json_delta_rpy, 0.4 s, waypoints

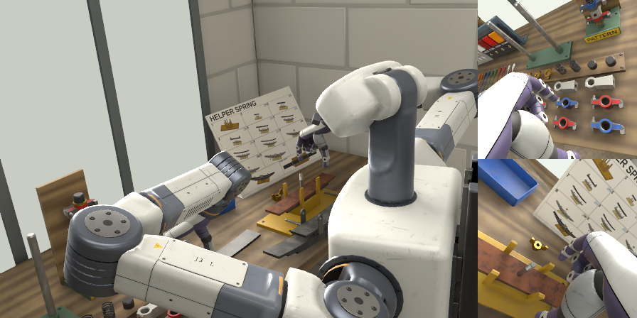R 378 -630 967, -1 0 -100, 94 -34 -1, 52, tips 15 1 124, 15 93 125, 6 44 74, -10 40 66, -21 39 60. L 451 -1 1001, -1 0 -100, -97 -25 1, 52, tips 15 -1 124, 15 -92 125, 6 -43 74, -10 -40 66, -21 -39 60. Base. Camera -73 785 1598, 41 -83 -38, -91 -41 -9

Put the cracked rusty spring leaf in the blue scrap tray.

{"right": {"position": {"x": 0.0, "y": -0.8, "z": -0.1}, "rotation": {"roll": 0.1, "pitch": -0.5, "yaw": 0.0}, "grip": 0.54, "thumb": {"thumb_x": 0.0, "thumb_y": -0.2, "thumb_z": -0.1}, "index": {"index_x": 0.7, "index_y": 0.1, "index_z": 0.1}, "middle": {"middle_x": 0.0, "middle_y": -0.4, "middle_z": -0.2}, "ring": {"ring_x": 0.0, "ring_y": 0.0, "ring_z": -0.6}, "little": {"little_x": 0.7, "little_y": -0.2, "little_z": -0.3}}, "left": {"position": {"x": -0.3, "y": -0.4, "z": 0.2}, "rotation": {"roll": 0.1, "pitch": 0.0, "yaw": 0.0}, "index": {"index_x": -0.1, "index_y": -0.3, "index_z": 0.1}, "middle": {"middle_x": 0.0, "middle_y": 0.3, "middle_z": -0.2}, "ring": {"ring_x": 0.0, "ring_y": 0.1, "ring_z": 0.0}, "little": {"little_x": 0.2, "little_y": 0.0, "little_z": 0.1}}, "base": {"forward": 0.0, "left": 0.1, "turn_left": 2.5}}
